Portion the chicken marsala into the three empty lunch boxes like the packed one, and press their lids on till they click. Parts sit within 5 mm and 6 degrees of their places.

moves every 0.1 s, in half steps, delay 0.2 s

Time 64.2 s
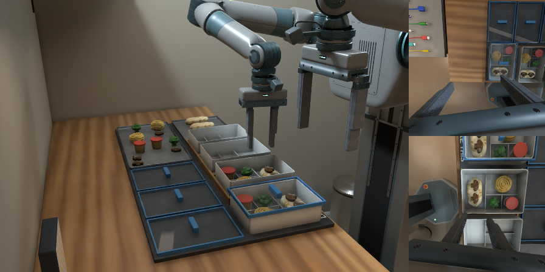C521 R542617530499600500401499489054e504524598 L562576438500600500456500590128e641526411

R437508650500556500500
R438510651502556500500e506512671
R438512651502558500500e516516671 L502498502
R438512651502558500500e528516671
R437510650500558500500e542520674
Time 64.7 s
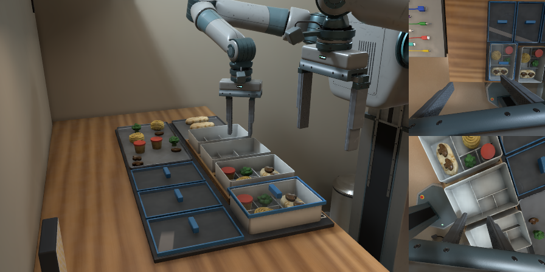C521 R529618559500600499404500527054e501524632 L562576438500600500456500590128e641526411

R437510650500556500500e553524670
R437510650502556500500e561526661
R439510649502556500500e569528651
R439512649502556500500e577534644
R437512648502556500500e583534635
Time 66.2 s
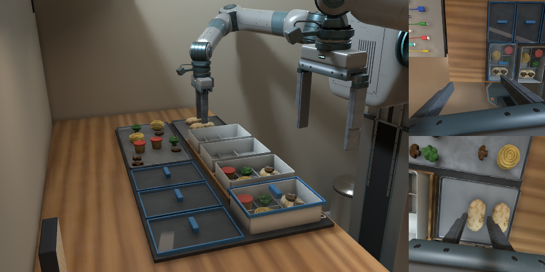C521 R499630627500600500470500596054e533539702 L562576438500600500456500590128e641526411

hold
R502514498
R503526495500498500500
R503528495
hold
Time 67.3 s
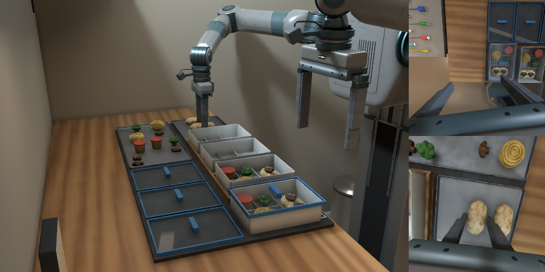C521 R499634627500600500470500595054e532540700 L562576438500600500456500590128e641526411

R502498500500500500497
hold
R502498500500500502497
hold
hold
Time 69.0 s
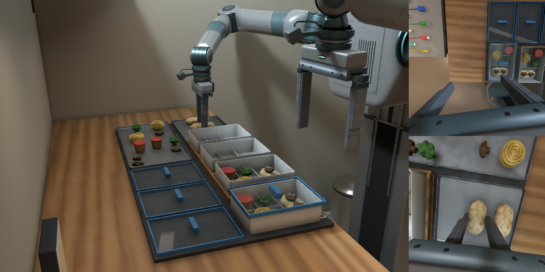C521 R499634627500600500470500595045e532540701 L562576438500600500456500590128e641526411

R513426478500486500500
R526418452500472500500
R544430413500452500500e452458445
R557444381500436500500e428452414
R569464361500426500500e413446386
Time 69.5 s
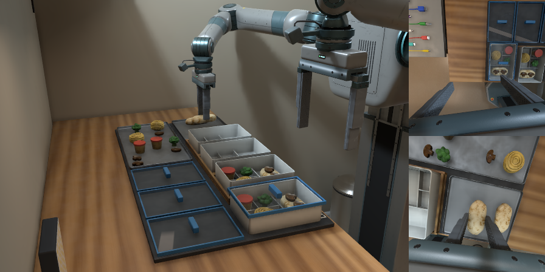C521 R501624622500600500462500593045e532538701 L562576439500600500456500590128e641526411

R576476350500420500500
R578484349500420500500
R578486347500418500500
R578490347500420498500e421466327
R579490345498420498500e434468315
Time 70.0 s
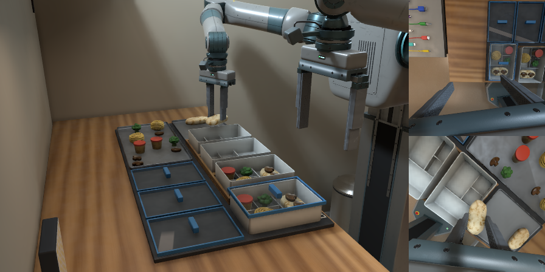C521 R514618595499600500422499562045e516529680 L562576438500600500456500590128e641526411

R579490345498420498500
R578490347498418500500
R574494356498418500500
R570498369498420500500e485494334
R557508393498432500500
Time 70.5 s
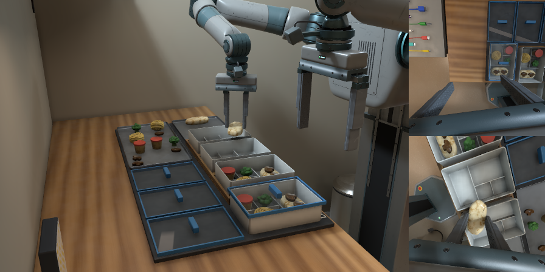C521 R529616564500600501401499512045e503522644 L562576438500600500456500590128e641526411

R543514421498446500500
R526514452498466500500
hold
hold
hold
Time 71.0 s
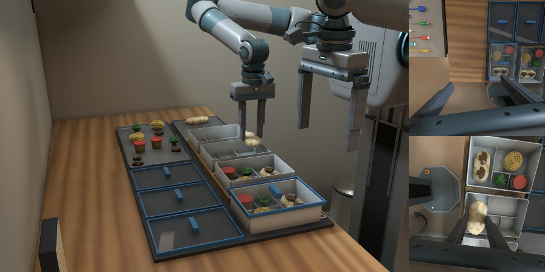C521 R538618546500600500404500472045e501523618 L562576438500600500456500590128e641526411

hold
hold
hold
hold
R499498504
R499498506
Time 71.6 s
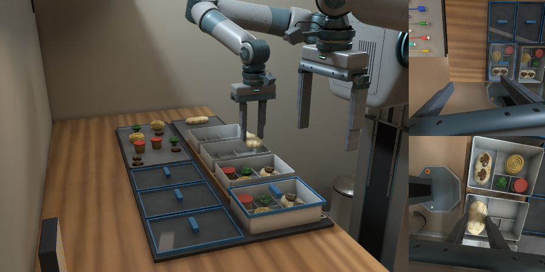C521 R538618545500600500404500471045e501523616 L562576438500600500456500590128e641526411

hold
hold
hold
hold
R500524502
R500546502
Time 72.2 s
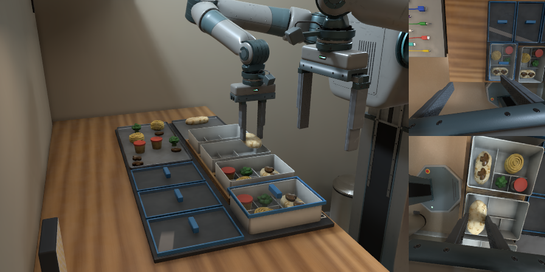C521 R538618546500600500404500471045e501523617 L562576438500600500456500590128e641526411

R499564504
R501564504
R503554505
R504542503
R504526503
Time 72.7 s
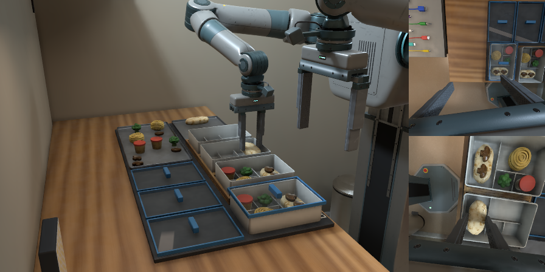C521 R538628546500600500404500471045e500529616 L562576438500600500456500590128e641526411

R504516503500500500504
hold
hold
hold
hold
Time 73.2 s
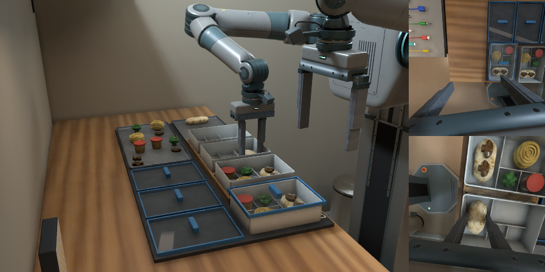C521 R538632546500600500404500471049e500534615 L562576438500600500456500590128e641526411

R502482502e502484498
R502466502e504472503
R500444502e504458509
R497434505e505458517
R476432516e505456538
R449438528500502500508
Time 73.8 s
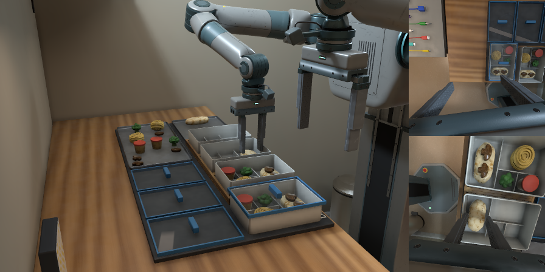C521 R538627546500600500404500471049e500530615 L562576438500600500456500590128e641526411

R413456545
R386474558
R366490566500504500500
R359500571e508512600
R356508573500504500500e510514590
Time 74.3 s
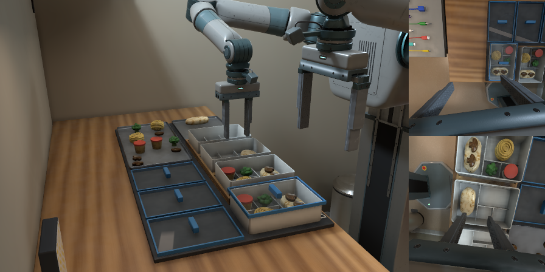C521 R524618552500600500404500472057e501524628 L562576438500600500456500590128e641526411

R359510571
R359510571500504502500
R356512573
R356512573502504502500
R356512573
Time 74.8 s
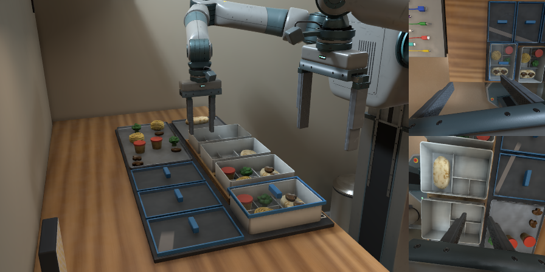C521 R496619566501600500403501474057e503527646 L562576438500600500456500590128e641526411

R359510571502504502500e502522519
R359510571500504502500e499520506
R357510571500504502500e496522497
R359512571500504502500e493522484
R366512566
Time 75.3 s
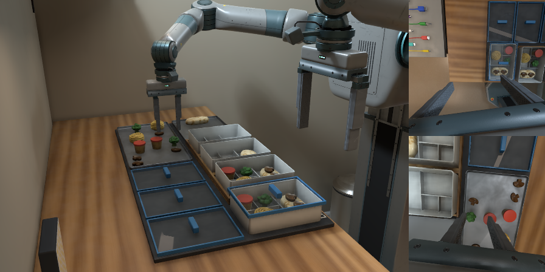C521 R468622580501600500403501476057e504532653 L562576438500600500456500590128e641526411

R380516559502504502500
R402518547
R430524535
R457518522
hold
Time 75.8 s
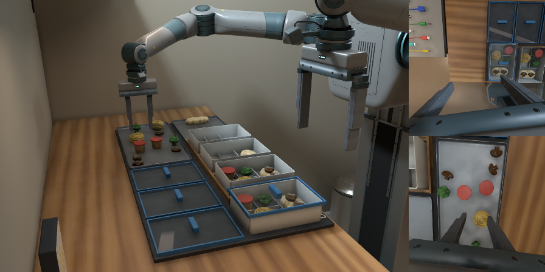C521 R443626592501600500402501479057e503536650 L562576438500600500456500590128e641526411

hold
R500498500500500502500
hold
hold
hold
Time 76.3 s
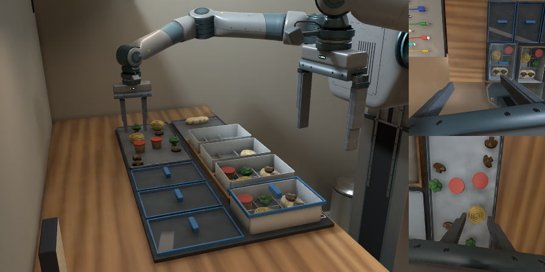C521 R439628594500600500402500479057e502539648 L562576438500600500456500590128e641526411

hold
R504498499
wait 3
R502516498
R504534499
R504544499
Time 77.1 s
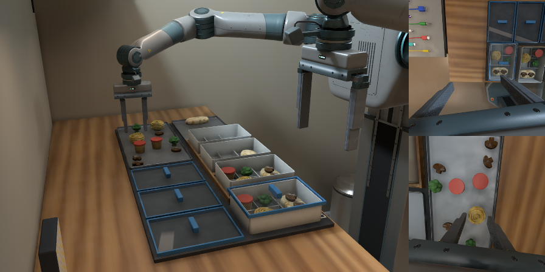C521 R439628593500600500402500479057e502539648 L562576438500600500456500590128e641526411

R504540501
R502526502
hold
hold
R502500500500500500497
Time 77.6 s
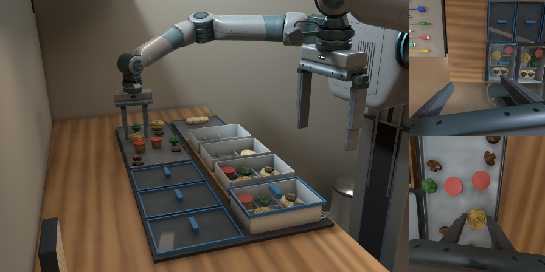C521 R439635593500600500402500479057e502542647 L562576438500600500456500590128e641526411

R502498500500500500496
hold
R504498501500500500497
hold
hold
hold
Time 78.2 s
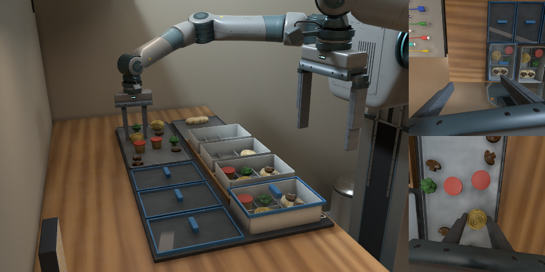C521 R439635593500600500402500479052e501543647 L562576438500600500456500590128e641526411

hold
R502484500
R504468499
R521448486
R545436468
R577438442
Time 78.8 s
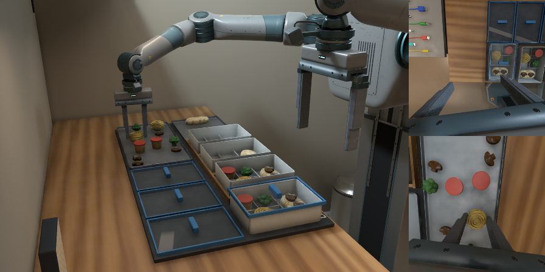C521 R440633593500600500402500479052e502542647 L562576438500600500456500590128e641526411

R604448423e502460498
R618462410e500464488
R628472406e499464477
R632480403
R632484403
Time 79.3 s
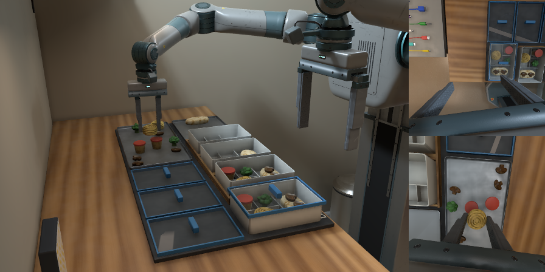C521 R456623580499600500402499479052e503534649 L562576438500600500456500590128e641526411

R634486403
R632484403
R633484401e492480429
R633484401e493478415
R632484403e495480407
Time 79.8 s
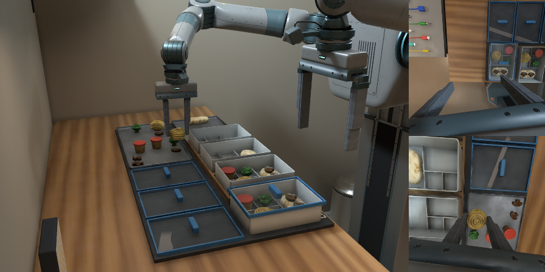C521 R482620560499600501402499479052e502529641 L562576438500600500456500590128e641526411

R632486405e497482403
R625488409e500488400
R615492417e503490405
R593502433e504496419
R571512451
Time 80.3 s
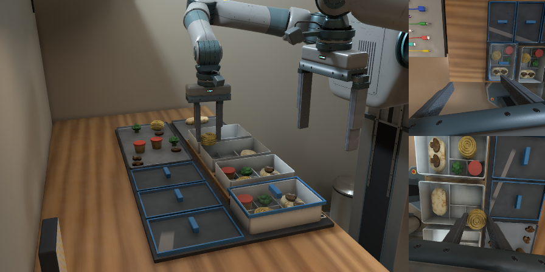C521 R507617541500600501402500479052e501525624 L562576438500600500456500590128e641526411

R545512470
hold
R509502498498500500500
hold
R502498502
